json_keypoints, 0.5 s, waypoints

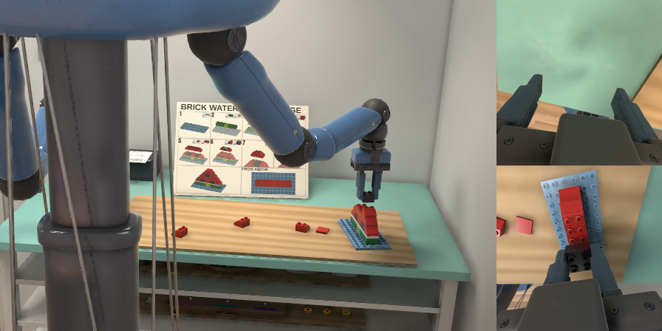R 464 -631 129, -1 0 -100, 8 -100 0, 30. L 508 194 112, 0 0 -100, 0 -100 0, 94. Base. Camera -1262 -209 767, 95 -5 -31, -5 -100 4
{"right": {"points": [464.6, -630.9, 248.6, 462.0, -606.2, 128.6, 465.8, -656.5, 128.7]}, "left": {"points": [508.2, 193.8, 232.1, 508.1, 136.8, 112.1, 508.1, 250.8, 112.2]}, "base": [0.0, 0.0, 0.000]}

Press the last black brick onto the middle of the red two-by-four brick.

{"right": {"points": [464.8, -630.1, 241.9, 463.4, -620.4, 121.9, 464.9, -640.9, 121.9]}, "left": {"points": [508.1, 193.8, 232.2, 508.0, 136.8, 112.2, 508.1, 250.8, 112.3]}, "base": [0.0, 0.1, 0.000]}
